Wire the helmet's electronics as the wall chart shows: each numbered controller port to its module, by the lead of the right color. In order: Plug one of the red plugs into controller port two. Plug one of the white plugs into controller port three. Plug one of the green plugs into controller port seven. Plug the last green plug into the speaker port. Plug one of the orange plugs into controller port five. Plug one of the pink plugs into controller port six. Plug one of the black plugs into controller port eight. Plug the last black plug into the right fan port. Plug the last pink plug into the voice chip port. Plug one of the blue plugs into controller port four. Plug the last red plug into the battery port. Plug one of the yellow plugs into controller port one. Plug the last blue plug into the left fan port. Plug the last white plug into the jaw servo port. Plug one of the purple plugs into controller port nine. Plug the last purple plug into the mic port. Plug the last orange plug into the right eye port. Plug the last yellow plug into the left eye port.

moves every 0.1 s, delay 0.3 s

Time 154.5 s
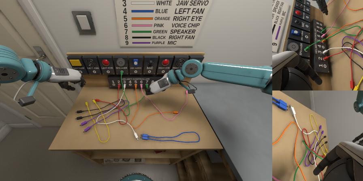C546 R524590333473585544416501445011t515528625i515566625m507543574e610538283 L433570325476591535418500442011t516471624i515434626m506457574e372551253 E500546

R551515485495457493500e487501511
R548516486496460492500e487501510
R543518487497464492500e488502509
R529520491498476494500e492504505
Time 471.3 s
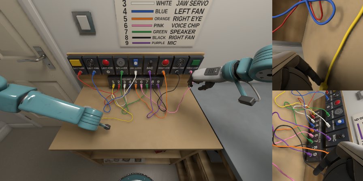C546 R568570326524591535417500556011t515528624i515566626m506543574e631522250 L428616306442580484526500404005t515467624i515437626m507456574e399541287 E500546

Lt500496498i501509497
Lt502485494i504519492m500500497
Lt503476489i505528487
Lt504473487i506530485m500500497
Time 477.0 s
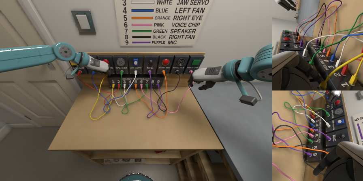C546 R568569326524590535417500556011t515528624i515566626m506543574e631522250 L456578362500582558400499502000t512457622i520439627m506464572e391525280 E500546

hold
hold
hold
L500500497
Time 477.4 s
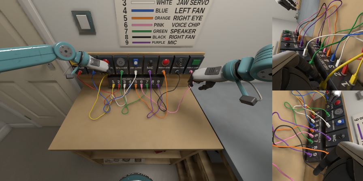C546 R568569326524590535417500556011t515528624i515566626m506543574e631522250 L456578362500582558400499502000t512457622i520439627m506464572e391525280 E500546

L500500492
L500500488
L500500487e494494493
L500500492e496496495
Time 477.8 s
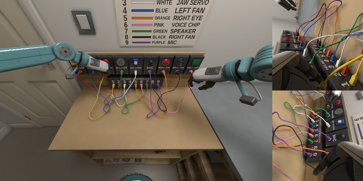C546 R568569326524591535417500556011t515528624i515566626m506543574e631522250 L456578359500581558400499501000t511457622i520439627m506464572e390525279 E500546

L500500497e499497498
hold
hold
hold
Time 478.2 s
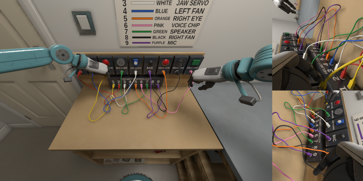C546 R568570326524591535417500556011t515528624i515566626m506543574e631522250 L456578357500581558400499501000t511457622i520439627m506464572e388524277 E500546

hold
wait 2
L500500500500496500500
L501500500500492500500
L501499500501487500500
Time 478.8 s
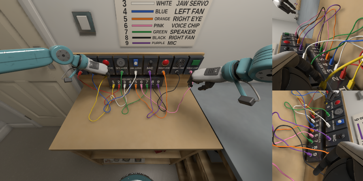C546 R568570326524591535417500556011t515528624i515566626m506543574e631522250 L456578357500581558400499501000t511457622i520439627m506464572e388524277 E500546

L501499500501485500500
L502499499501488499500e506486501
L501500499501492499500
L500500500
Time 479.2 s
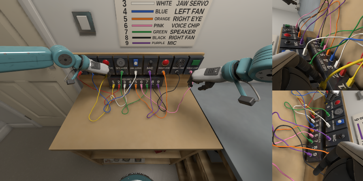C546 R568570326524590535417500556011t515528624i515566626m506543574e631522250 L456578357490581558401499485000t511457622i520439627m506464572e390516277 E500546

L500499501500498500500
hold
hold
hold
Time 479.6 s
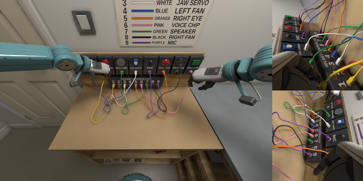C546 R568570326524590535417500556011t515528624i515566626m506543574e631522250 L456578357486580558403500477000t511457622i520439627m506464572e391515277 E500546

hold
hold
hold
hold
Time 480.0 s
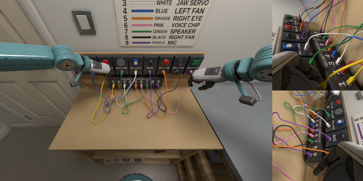C546 R568570326524591535417500556011t515528624i515566626m506543574e631522250 L456578357486580558403500477000t511457622i520439627m506464572e391515277 E500546

hold
R492497503499499500500
R481494506499498501500
R467490510498496502500 L500500500
R457488513496494502500
R451486516496493502500e470474538
R450485516496493503500e467477536
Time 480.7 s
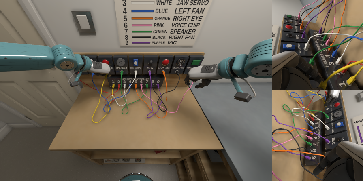C546 R560567328522591534415500553011t515528624i515566626m506543574e627517257 L456578357486580558403500477000t511457622i520439627m506464572e391515277 E500546

R450486517496494503500e465481534
R450489518496493503500e463487533
R450491519496493502500
R450492520496493502500
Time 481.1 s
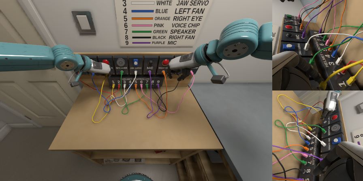C546 R539562335516594530411501545011t515528624i515566626m506543574e613508273 L456578357486580558403500477000t511457622i520439627m506464572e391515277 E500546

R450493522496493503500
R451496522496493503500e455506528
R454498522496493502500e454507524
R459498520496494502500
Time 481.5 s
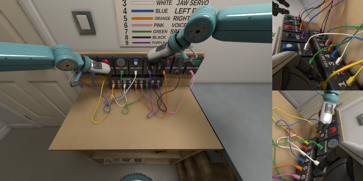C546 R516558343510596524406501535011t515528624i515566626m506543574e595506286 L456578357486580558403500477000t511457622i520439627m506464572e391515277 E500546

R470499514497496501500
R482499509499498501500
R492499505
hold
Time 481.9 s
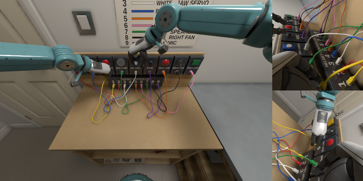C546 R498558351506598518404501526011t515528624i515566626m506543574e577510295 L456578357486580558403500477000t511457622i520439627m506464572e391515277 E500546

hold
hold
hold
L500501501502498501500e498506501
L501502502504496501500
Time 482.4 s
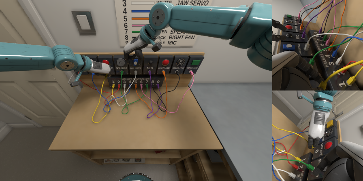C546 R497557352505598519404500526011t515528624i515566626m506543574e575511296 L456578357486580558403500477000t511457622i520439627m506464572e391515277 E500546

L501502504505495501500
L501501506505495501500
L501500505503497501500
L500500502
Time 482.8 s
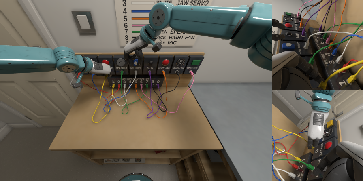C546 R497557352505598519404500526011t515528624i515566626m506543574e575511296 L457578358482577561404500472000t511457622i520439627m506464572e390518278 E500546

hold
hold
hold
hold
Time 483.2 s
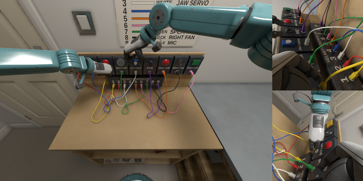C546 R497557352505598519404500526011t515528624i515566626m506543574e575511296 L457578359480576562405500470000t511457622i520439627m506464572e391519278 E500546

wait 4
L500500502
L500500505
L501500506
L501500505
hold
hold
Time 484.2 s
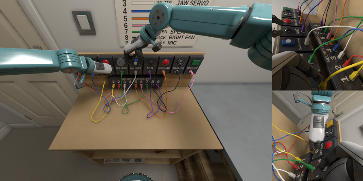C546 R497557352505598519404500526011t515528624i515566626m506543574e575511296 L457578361480576562405500470000t511457622i520439627m506464572e392519279 E500546

hold
hold
hold
L499500503
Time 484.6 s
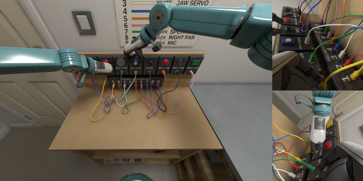C546 R497557352505598519404500526011t515528624i515566626m506543574e575511296 L457578361480576562405500470000t511457622i520439627m506464572e392519280 E500546

L498500505
L498500505
L498500506
hold
hold
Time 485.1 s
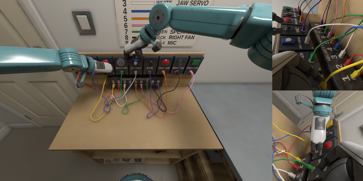C546 R497557352505598519404500526011t515528624i515566626m506543574e575511296 L457578362480576562405500470000t511457622i520439627m506464572e392519280 E500546

hold
L498501506
L498501507
L498501508
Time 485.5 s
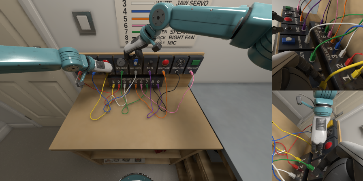C546 R497557352505598519404500526011t515528624i515566626m506543574e575511296 L457578362480576562405500470000t511457622i521439627m506464572e393518280 E500546

R500501501 L498501509
L497501508
hold
hold
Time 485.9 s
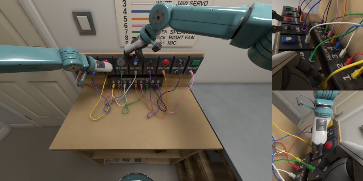C546 R497557352505598519404500526011t515528624i515566626m506543574e575511296 L457578364481576562405500470000t512457622i521439627m506464572e393518281 E500546

hold
hold
L499500502
L500500499
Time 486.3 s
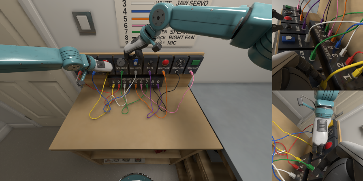C546 R497557352505598519404500526011t515528624i515566626m506543574e575511296 L456578364481576562405500470000t512457622i521439627m506464572e393518281 E500546

hold
hold
hold
R509499497502499498500 Lt503489496i499512496
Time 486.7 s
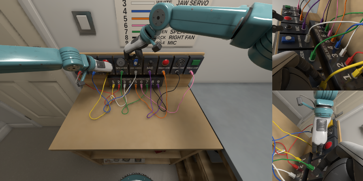C546 R497557352505598519404500526011t515528624i515566626m506543574e575511295 L457578363480576562405500470000t511457622i520439627m506464572e393519280 E500546

R522498492505498497500 L500500499t501500500i500501500
R539496487509497495500e538488484 Lt500501500i500499500
R551495483511495493500e547485476 L500499498t500502500i500499500
R558495480513495491500e552489470 L500492492t500502500i500499500
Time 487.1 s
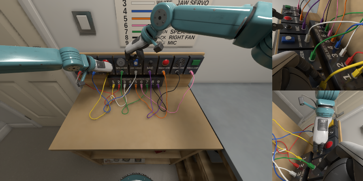C546 R503557350508597524403502524011t515528624i515566626m506543574e579510294 L457578363480576562405500470000t511458622i520437627m506464572e393519280 E500546

R559495479513494491500e552496467 L498483483t500503500i500499499
R560495479513494492500e552503463 L487472470501503503500t502509501i499497498m500497501
R560495480513494492500e551509459 L476465459501506506500t503510502i497497499m500495501
R560495479514494492500e546513456 L466464455501508509500t503508502i497499500m500495501
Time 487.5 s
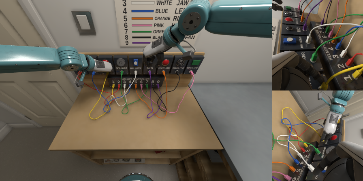C546 R528554343516589544402509517011t515528624i515566626m506543574e601506282 L456573358480575563405500470000t511461622i520435627m506464572e391517278 E500546

R560495480514493492500 L461467455502509510500t502505501i497501499m500496501
R557496482513493492500 L461470458502510510500i498502499m500497501e468516451
R551497484511494493500 L465474462502510510500t501502500i498501499
R537498488508496495500 L473481472501507507500
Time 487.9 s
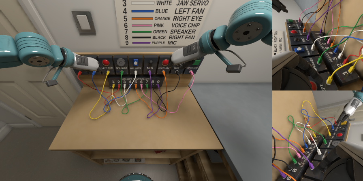C546 R551552336519577561402515512011t515528624i515566626m506543574e622512263 L443560342479571567403490480009t514470624i517433626m506459573e377512258 E500546

R524498493505498497500 L483488483501504504500
R511499498502499498500 L492495493500502503500
R504500500
R501500501500500500500
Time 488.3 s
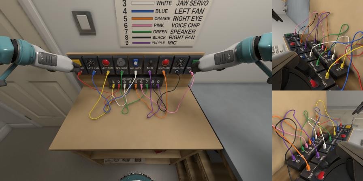C546 R568550331520566572402521507011t515528624i515566626m506543574e632521248 L431551329479567572402480490011t515472624i515434625m506457574e369520244 E500546

hold
hold
hold
hold
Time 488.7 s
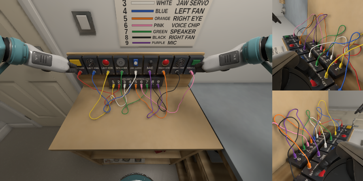C546 R568550331520566572402521507011t515528624i515566626m506543574e632522247 L431551329479567572403479491011t515472624i515434625m506457574e369520244 E500546

hold
hold
hold
hold
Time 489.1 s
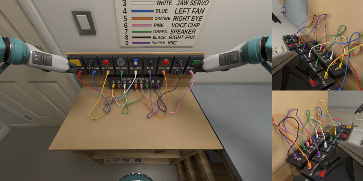C546 R568550331520566572403521507011t515528624i515566626m506543574e632522247 L431551329479567571403479491011t515472624i515434625m506457574e369520244 E500546

hold
hold
hold
hold
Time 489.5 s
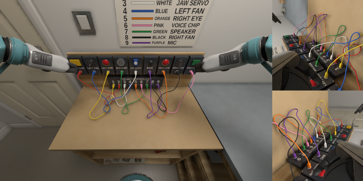C546 R568550331520566572403521507011t515528624i515566626m506543574e632522247 L431551329479567571403479491011t515472624i515434625m506457574e369520244 E500546

done
